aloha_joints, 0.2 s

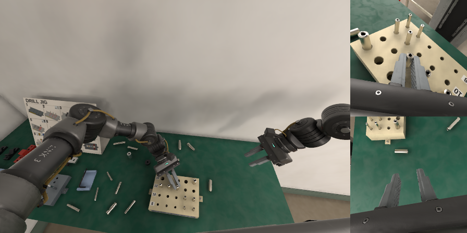R joints 90 81 -107 127 -51 15 -133, 350 -330 210, 0 58 -82, 100 0 0, 30. L joints 75 4 -126 79 -32 48 23, 317 -26 69, -76 -40 -51, -47 88 0, 11. Torso joints 850. Base. Camera 130 -7 726, 68 -5 -73, -8 -100 0
[1.300, 0.066, -2.194, 1.377, -0.557, 0.835, 0.396, 0.10, 1.574, 1.406, -1.861, 2.221, -0.898, 0.261, -2.322, 0.27, 0.850, 0.000, 0.000, 0.000]

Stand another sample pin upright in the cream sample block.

[1.301, 0.061, -2.196, 1.373, -0.561, 0.834, 0.400, 0.23, 1.574, 1.406, -1.861, 2.219, -0.898, 0.262, -2.323, 0.32, 0.850, 0.000, 0.000, 0.000]
